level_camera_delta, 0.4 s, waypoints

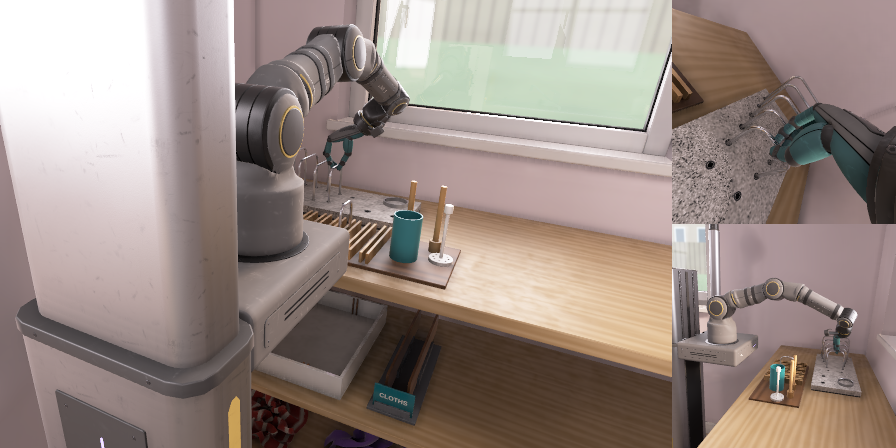R 19 278 1113, -8 99 10, -96 -10 26, 1, tips 14 32 104, 18 47 104, 3 46 102. Base. Camera 388, 2 37 93, 100 -6 0

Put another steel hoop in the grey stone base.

R499507500500497501499t500502499i499499499m500500499 B500500500
